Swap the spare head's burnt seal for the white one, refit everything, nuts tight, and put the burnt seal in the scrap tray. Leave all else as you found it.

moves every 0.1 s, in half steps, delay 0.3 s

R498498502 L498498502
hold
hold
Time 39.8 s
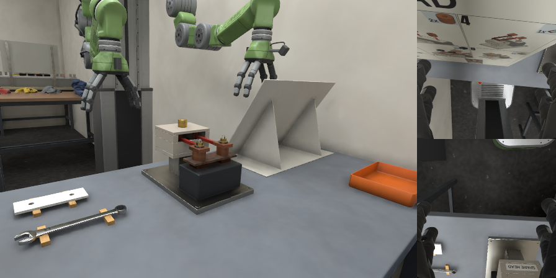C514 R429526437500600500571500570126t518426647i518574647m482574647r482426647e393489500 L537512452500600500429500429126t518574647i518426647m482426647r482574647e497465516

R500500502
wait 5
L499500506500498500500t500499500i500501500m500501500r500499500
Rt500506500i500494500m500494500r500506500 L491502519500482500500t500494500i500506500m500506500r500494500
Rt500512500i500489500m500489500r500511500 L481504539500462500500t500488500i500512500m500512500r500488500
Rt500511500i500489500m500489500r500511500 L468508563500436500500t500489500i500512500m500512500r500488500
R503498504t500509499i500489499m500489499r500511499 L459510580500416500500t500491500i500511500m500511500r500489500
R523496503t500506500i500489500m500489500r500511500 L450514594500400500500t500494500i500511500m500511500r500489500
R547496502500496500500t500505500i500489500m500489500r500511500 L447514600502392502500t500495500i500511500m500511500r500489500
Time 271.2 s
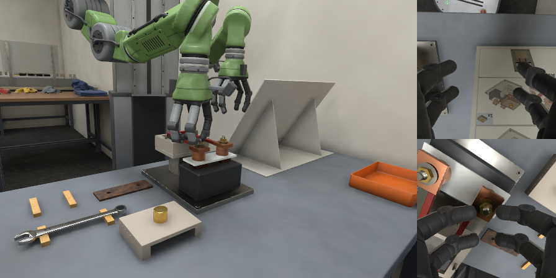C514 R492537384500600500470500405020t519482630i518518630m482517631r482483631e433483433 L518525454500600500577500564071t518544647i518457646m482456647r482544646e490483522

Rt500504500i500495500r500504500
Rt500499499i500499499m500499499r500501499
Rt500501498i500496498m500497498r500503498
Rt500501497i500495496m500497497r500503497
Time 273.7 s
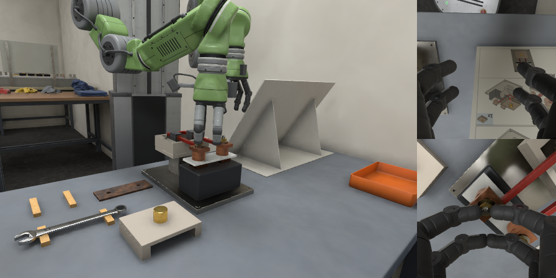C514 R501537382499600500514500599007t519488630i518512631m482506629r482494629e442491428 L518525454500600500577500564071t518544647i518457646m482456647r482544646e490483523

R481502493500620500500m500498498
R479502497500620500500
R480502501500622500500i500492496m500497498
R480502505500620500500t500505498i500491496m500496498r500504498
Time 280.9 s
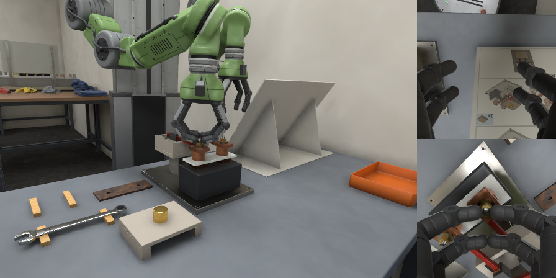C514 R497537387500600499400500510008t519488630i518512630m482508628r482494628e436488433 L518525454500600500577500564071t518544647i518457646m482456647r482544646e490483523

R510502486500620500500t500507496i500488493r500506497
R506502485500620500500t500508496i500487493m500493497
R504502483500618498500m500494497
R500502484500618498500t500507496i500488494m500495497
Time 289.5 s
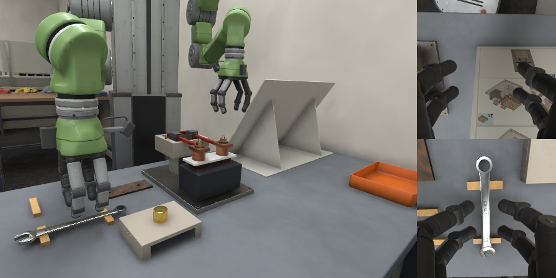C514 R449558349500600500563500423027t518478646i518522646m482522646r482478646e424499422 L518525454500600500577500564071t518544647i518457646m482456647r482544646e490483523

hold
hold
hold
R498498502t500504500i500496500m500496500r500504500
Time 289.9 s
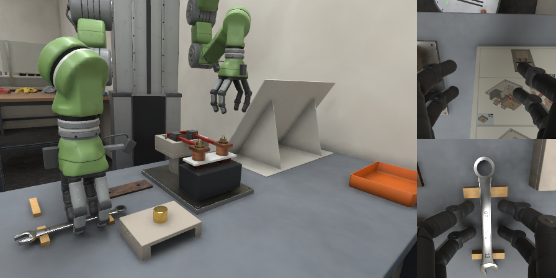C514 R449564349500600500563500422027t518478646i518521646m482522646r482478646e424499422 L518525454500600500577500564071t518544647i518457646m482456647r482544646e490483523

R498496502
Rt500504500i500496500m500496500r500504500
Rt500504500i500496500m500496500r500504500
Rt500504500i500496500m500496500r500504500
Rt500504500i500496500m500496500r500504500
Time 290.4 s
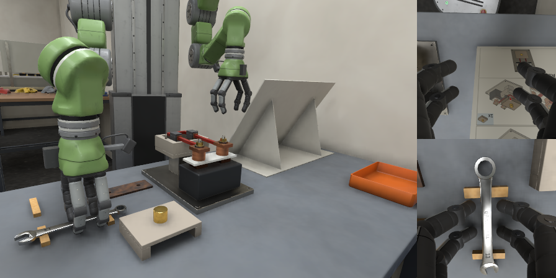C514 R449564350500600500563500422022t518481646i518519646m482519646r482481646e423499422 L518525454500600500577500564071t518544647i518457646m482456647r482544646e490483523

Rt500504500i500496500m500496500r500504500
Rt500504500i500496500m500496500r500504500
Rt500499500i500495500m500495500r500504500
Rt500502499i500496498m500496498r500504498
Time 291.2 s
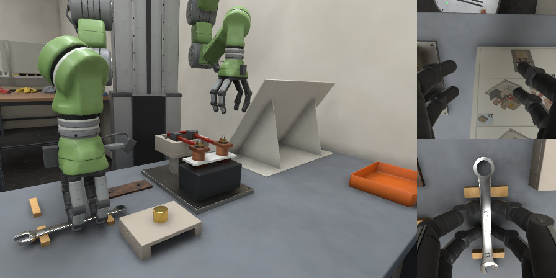C514 R449564350500600500563500422010t518486647i518512647m482513647r482487647e423499422 L518525454500600500577500564071t518544647i518457646m482456647r482544646e490483523

Ri500483492m500483493
R500494502
R500484502
R500474500
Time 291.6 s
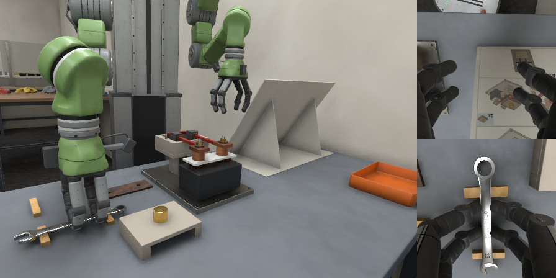C514 R449564350500600500563500422007t518488646i518511646m482512645r482488646e423499422 L518525454500600500577500564071t518544647i518457646m482456647r482544646e490483523

R500468500
R498470502
R499482504
hold
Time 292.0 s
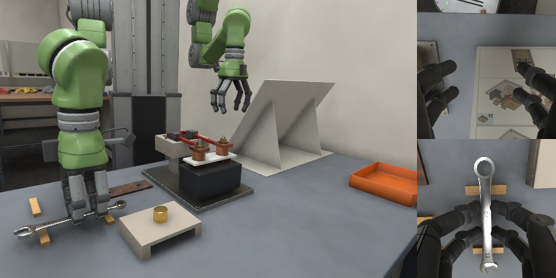C514 R449560349500600500563500422007t518488646i518511646m482512646r482488646e423499422 L518525454500600500577500564071t518544647i518457646m482456647r482544646e490483523

R500498502
hold
R502496502500496500500
R511490505500482500500
R519484509500464500500
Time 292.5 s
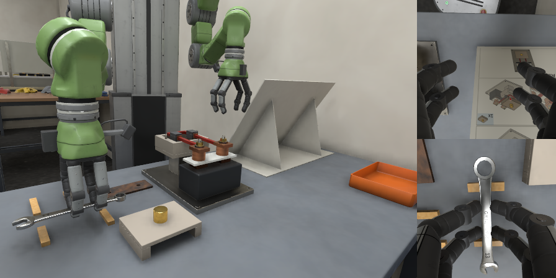C514 R449557350500600500563500422007t518488646i518511646m482512646r482488646e423499422 L518525454500600500577500564071t518544647i518457646m482456647r482544646e490483523

R528482512500452500500
R532480514500448500500
R532478512500448500500
R530478514500448500500
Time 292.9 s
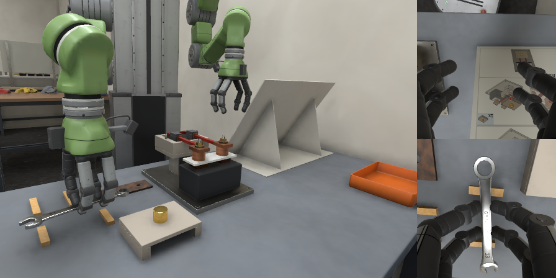C514 R452556351500600500575500434007t518488646i518511646m482512646r482488646e424499422 L518525454500600500577500564071t518544647i518457646m482456647r482544646e490483523

R530478512500446500500
R530480514500446500500
R530480514500448500500
R532480514500448500500
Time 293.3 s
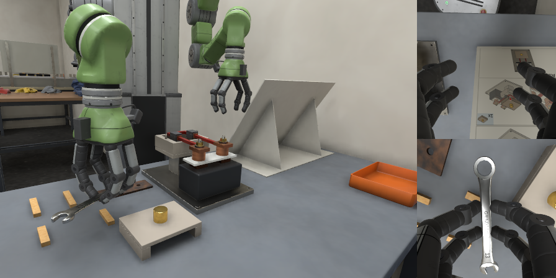C514 R459551353500600500594500467007t518488646i518511646m482512646r482488646e426498422 L518525454500600500577500564071t518544647i518457646m482456647r482544646e490483523

R532478512500448500500
R530478512500446500500
R530478514500446500500
R530480514500448500500
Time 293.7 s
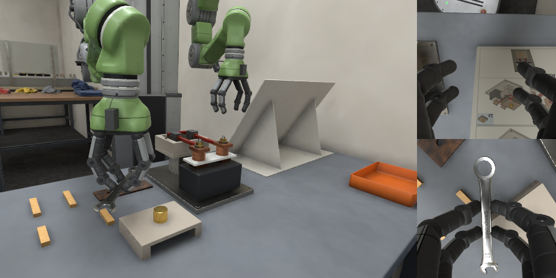C514 R465547355500600500600500504007t518488646i518511646m482512646r482488646e428497422 L518525454500600500577500564071t518544647i518457646m482456647r482544646e490483523

R532480514500448500500
R532480512500448500500
R530478512500446498500
R530478512500446498500
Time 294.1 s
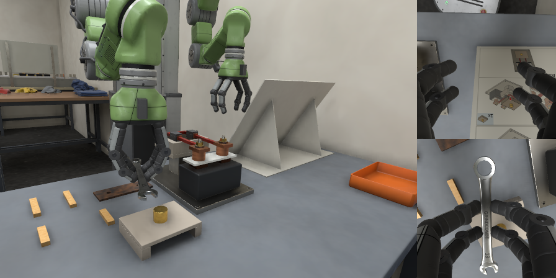C514 R472544358500600500591501541007t518488646i518511646m482512646r482488646e431495422 L518525454500600500577500564071t518544647i518457646m482456647r482544646e490483523

R530478514500448500500
R530478514500448500500
R530480512500448500500
R530480512500448500500
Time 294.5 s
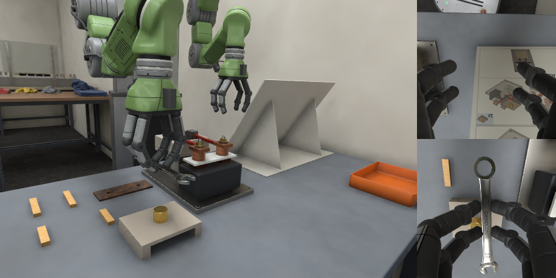C514 R478539360500600499569500573007t518488646i518511646m482512646r482488646e434494421 L518525454500600500577500564071t518544647i518457646m482456647r482544646e490483523

R530478512500448500500
R530478514500446500500
R530478514500446500500
R530480514500448500500
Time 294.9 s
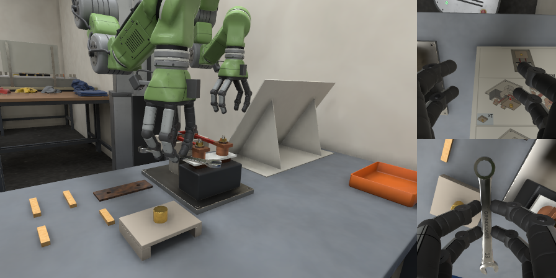C514 R485535362500600500537500593007t518488646i518511646m482512646r482488646e437491421 L518525454500600500577500564071t518544647i518457646m482456647r482544646e490483523

R530484512500448500500
R532484512500448498500
R530488512500448498500
R530490512500446500500
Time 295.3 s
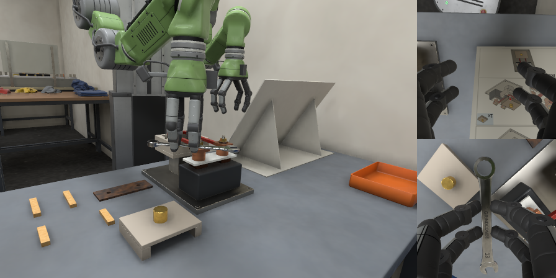C514 R491531365500600500500500600007t518488646i518511646m482512646r482488646e440488420 L518525454500600500577500564071t518544647i518457646m482456647r482544646e490483523

R530492512500446500500
R530490514500448498500
R530490514500448498500
R530490512500448500500
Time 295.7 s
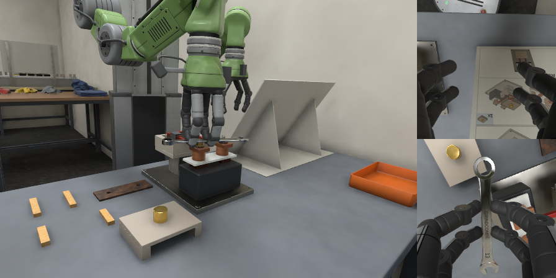C514 R498529367500600500462500593007t518488646i518511646m482512646r482488646e444485420 L518525454500600500577500564071t518544647i518457646m482456647r482544646e490483523

R530492512500448500500
R528492512500448500500
R530492512500446498500
R530490512500448498500
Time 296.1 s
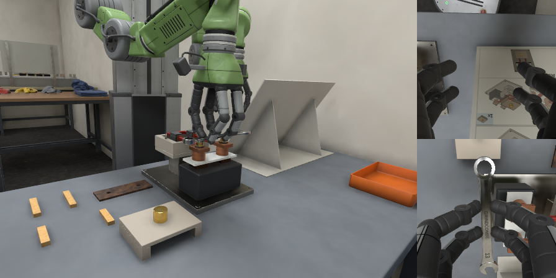C514 R504528370500600500431500572007t518488646i518511646m482512646r482488646e448483419 L518525454500600500577500564071t518544647i518457646m482456647r482544646e490483523

R530492514500448498500
R530490514498448500500
R528492512498446500500
R528492512500446500500
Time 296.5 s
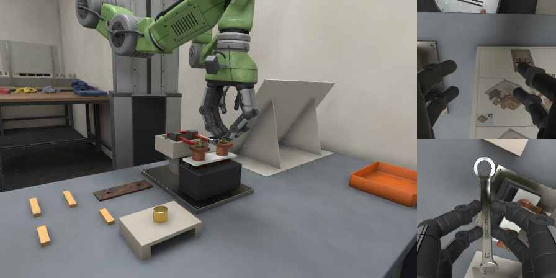C514 R511527372500600500409500541007t518488646i518511646m482512646r482488646e451480419 L518525454500600500577500564071t518544647i518457646m482456647r482544646e490483523

R530494512500448498500
R530494512500448498500
R530496512500448500500
R528496514500448500500
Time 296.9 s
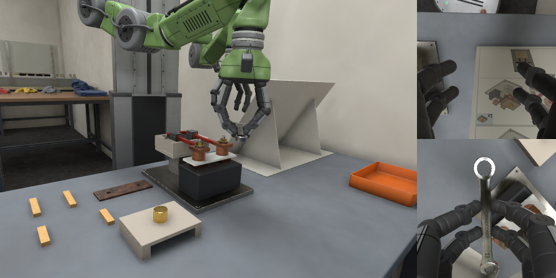C514 R518525374500600500400500503007t518488646i518511646m482512646r482488646e456477419 L518525454500600500577500564071t518544647i518457646m482456647r482544646e490483523

R528498514500448498500
R528498512500448498500
R530500512500448500500
R530504512500448500500
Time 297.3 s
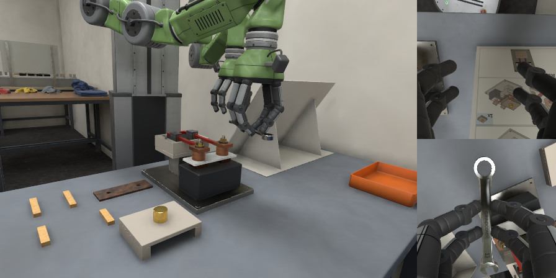C514 R524525377500600500406500466007t518488646i518511646m482512646r482488646e460473419 L518525454500600500577500564071t518544647i518457646m482456647r482544646e490483523

R530514512500446498500t500514493i500484493m500483492r500518492
R528526510500448498500
R524536511500454498500
R519536509500464498500
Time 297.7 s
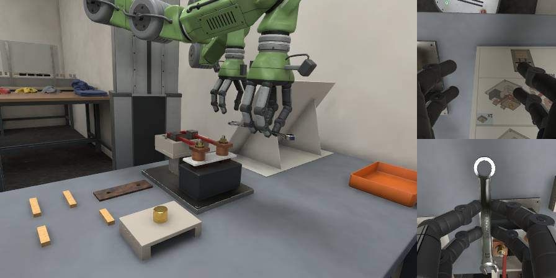C514 R531526379500600500425500434007t518488646i518511646m482512646r482488646e464470419 L518525454500600500577500564071t518544647i518457646m482456647r482544646e490483523

R509524507500478498500
hold
hold
hold
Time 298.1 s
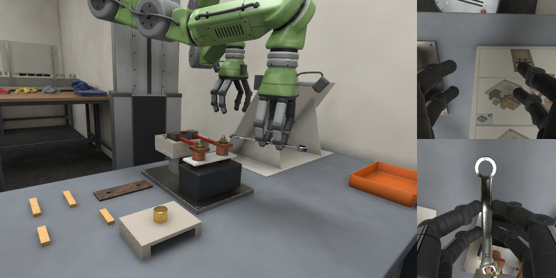C514 R536533381500600500448500414007t518489646i518512646m482512646r482488646e468469419 L518525454500600500577500564071t518544647i518457646m482456647r482544646e490483523

R498498500
R496498501
R488500504500500502500
R478502505
R477502505500498500500
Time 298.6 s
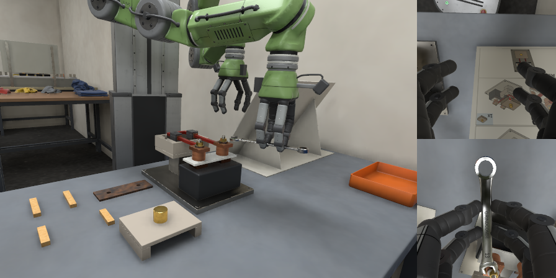C514 R536534381501600500450500413007t518489646i518512646m482512646r482488646e468469419 L518525454500600500577500564071t518544647i518457646m482456647r482544646e490483523

R477500505
R478498505
R482498504
R487500506
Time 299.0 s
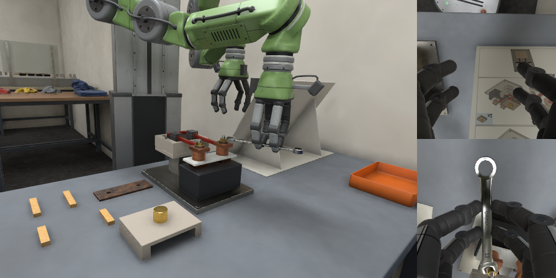C514 R533534382500600500450500413007t518489646i518512646m482512646r482488646e466471420 L518525454500600500577500564071t518544647i518457646m482456647r482544646e490483523

hold
hold
hold
R489498491500516500500
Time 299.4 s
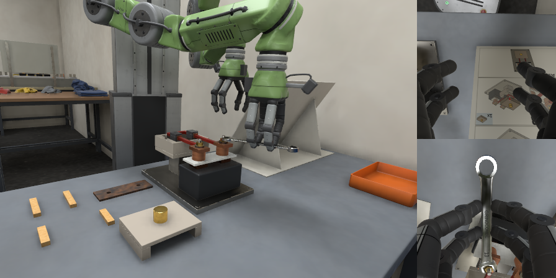C514 R531534382501600500451500413007t519489645i518512646m482512646r482488646e463473421 L518525454500600500577500564071t518544647i518457646m482456647r482544646e490483523

R485500480500530500500
R480500474500538500500
R479498477500540500500
R479496481500534500500
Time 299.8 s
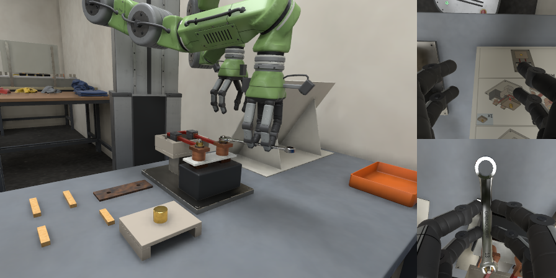C514 R529534382500600500447500415007t519489646i518512646m482512646r482488646e463473421 L518525454500600500577500564071t518544647i518457646m482456647r482544646e490483523

R482498484500526500500
R484498488500522500500
R484498490498520500500
R484498490498520500500t500512494i500482492
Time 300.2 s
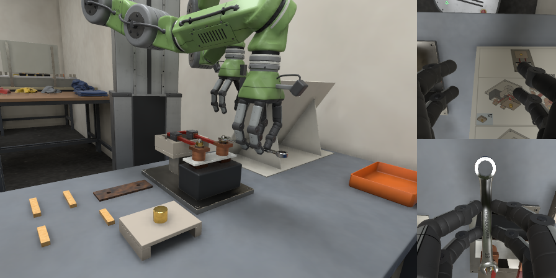C514 R526534377500600500427500432007t519489646i518512646m482512646r482488646e461474419 L518525454500600500577500564071t518544647i518457646m482456647r482544646e490483523

R484498490500520500500
R483498490500520500500
R483498492500520500500
hold
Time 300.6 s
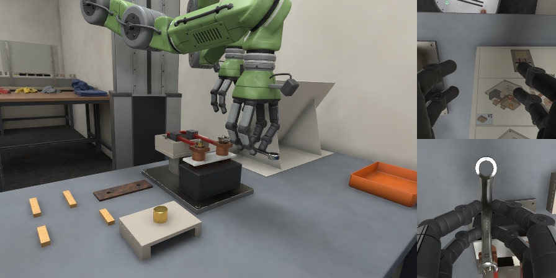C514 R523534375500600499417500444007t519489645i518512646m482512646r482488646e459475419 L518525454500600500577500564071t518544647i518457646m482456647r482544646e490483523

R494498497500504500500
hold
hold
hold
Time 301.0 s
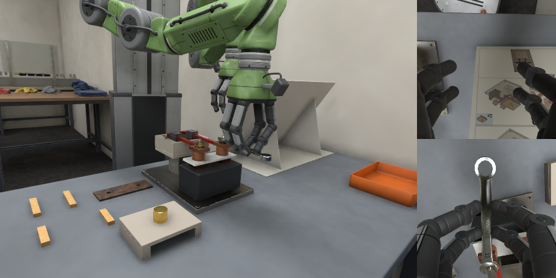C514 R521534374500600500411500455007t519488646i518512646m482512646r482488646e458476418 L518525454500600500577500564071t518544647i518457646m482456647r482544646e490483523

R496500501
R494500501500502500500
R490500497500508500500
R483500494500516500500
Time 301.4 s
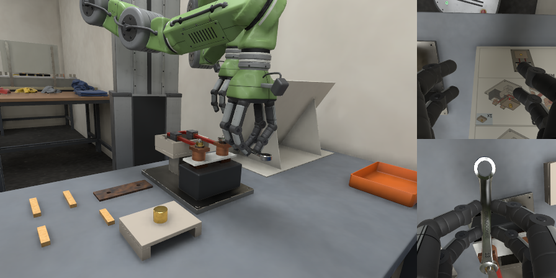C514 R521534373500600500411500455007t518488646i518512646m482512646r482488646e458476418 L518525454500600500577500564071t518544647i518457646m482456647r482544646e490483523

R479500493500520500500
R477498493500520500500
R477498495500520500500
R479500495500520500500
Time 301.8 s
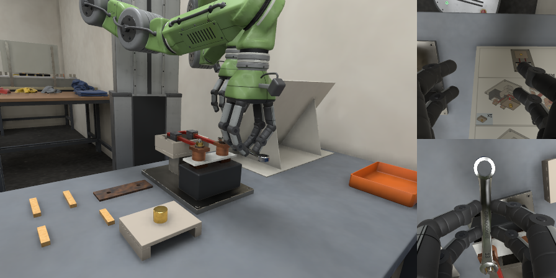C514 R520534373500600500408500460007t518488646i518511646m482512646r482488646e457477418 L518525454500600500577500564071t518544647i518457646m482456647r482544646e490483523

R479500497500520500500
R479500497500518500500
R484500498
R490500499500504502500
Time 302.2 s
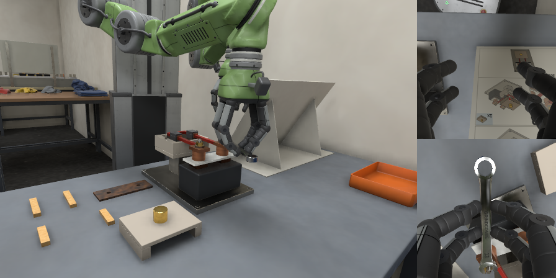C514 R516534372500600500403500474007t519488646i518511646m482512646r482487646e455478418 L518525454500600500577500564071t518544647i518457646m482456647r482544646e490483523

hold
hold
R486500500500508500500
R478500499500518500500
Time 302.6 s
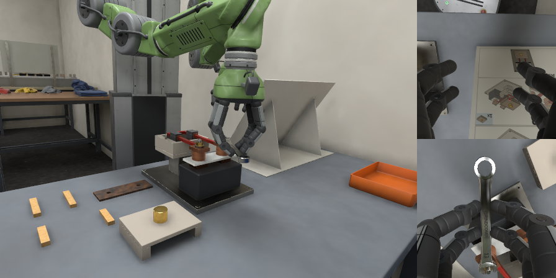C514 R514534371500600499402500482007t519488646i518511646m482511645r482487646e453479419 L518525454500600500577500564071t518544647i518457646m482456647r482544646e490483523

R474500500500524500500
R474500500500524500500
R474500502502522500500i500484493m500485493r500519491
R474502502502522500500
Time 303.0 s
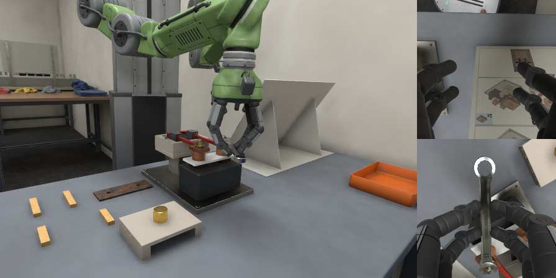C514 R513534371500600499401500488007t519488646i518511646m482511645r482487646e452480419 L518525454500600500577500564071t518544647i518457646m482456647r482544646e490483523

R480502503500514502500
hold
hold
hold
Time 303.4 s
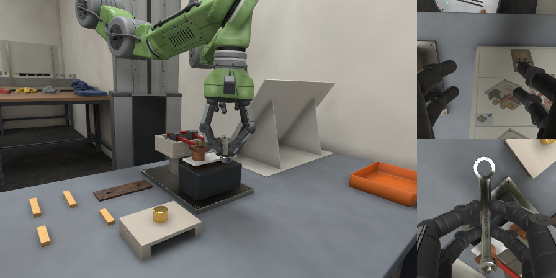C514 R509534371501600500400501505007t519488646i518511646m482511645r482487646e449481420 L518525454500600500577500564071t518544647i518457646m482456647r482544646e490483523

R500500502500494500500
R506498499500488500500
R511498492502488500500
R512496482500490500500
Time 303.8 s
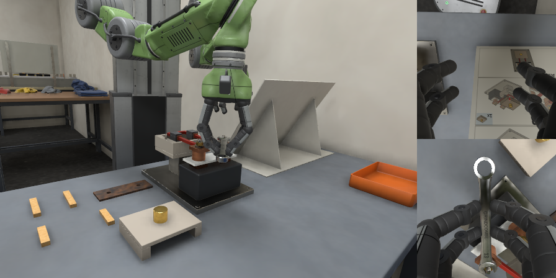C514 R508534371500600499400500507007t519488646i518511646m482511645r482487646e449482420 L518525454500600500577500564071t518544647i518457646m482456647r482544646e490483523

R515494474500492500500
R517488473500490500500
R525470490500476500500
R530454514500460500500
